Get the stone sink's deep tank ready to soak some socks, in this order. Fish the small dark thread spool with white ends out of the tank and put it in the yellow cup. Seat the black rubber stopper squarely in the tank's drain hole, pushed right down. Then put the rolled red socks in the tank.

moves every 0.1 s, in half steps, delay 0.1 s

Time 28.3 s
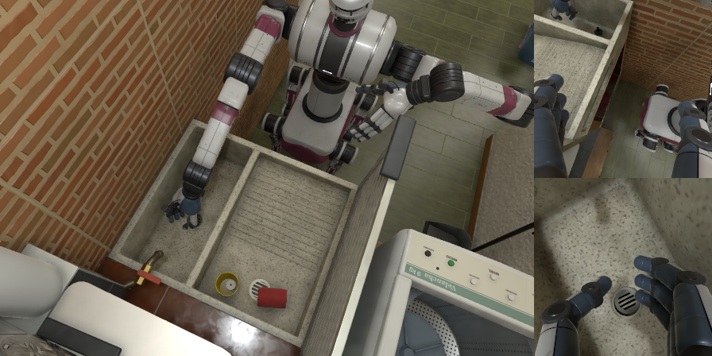C566 R438791338468588466432503573026t500478645i523521647m500521646r477521647e489709424 L571709395432573512514496599126t500576645i523426647m500426647r477426647e681701397

L499498498
hold
hold
hold
hold
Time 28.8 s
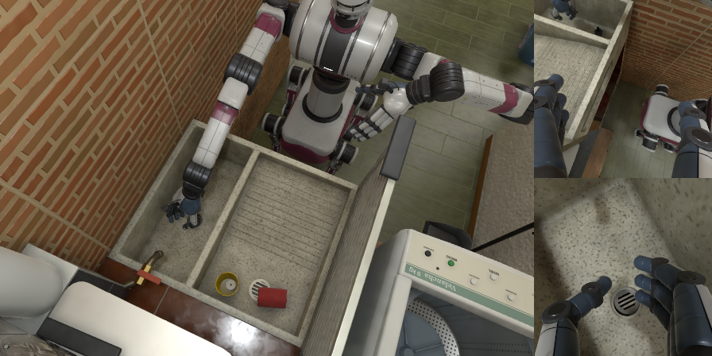C566 R438792338468588466432503573026t500478645i523521647m500521646r477521647e488710424 L571709394433573512514496599126t500576645i523426647m500426647r477426647e681700398

R504496509502506501500
R508498521504514501500
R513500543506522502500
R516500567506524500500
R521496587507522498500
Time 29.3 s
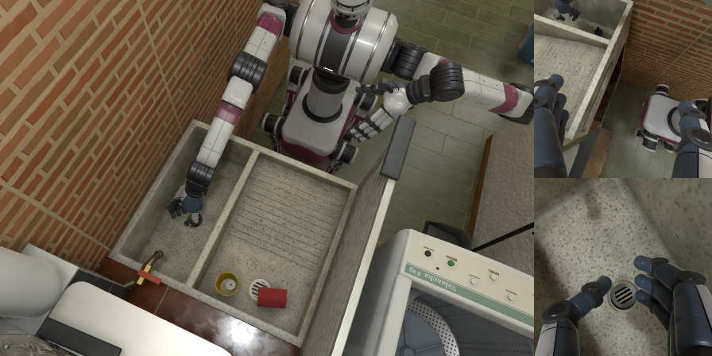C566 R439792341466589470437502577026t500478645i523521647m500521646r477521647e492706424 L571709394433573512514496599126t500576645i523426647m500426647r477426647e681700398

R527496595506518495500
R531496596507514491500
R533496595507508491500
R531496588509502492500
R525500578510498495500
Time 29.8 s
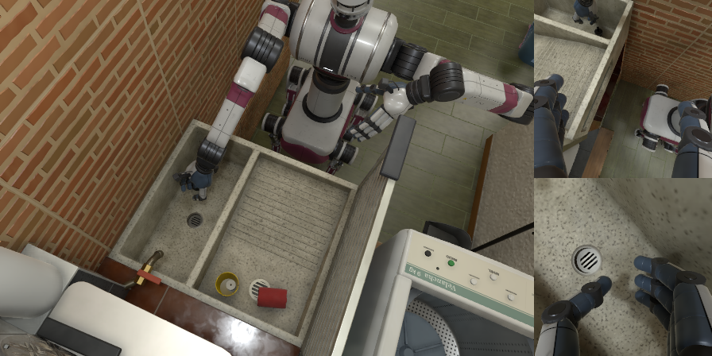C566 R446791364465591480450500587026t500478645i523521647m500521646r477521647e502688429 L571709394433573512514496599126t500576645i523426647m500426647r477426647e681700398

R516506559511496497500
R509508540513496499500
R503504520
hold
R499500502
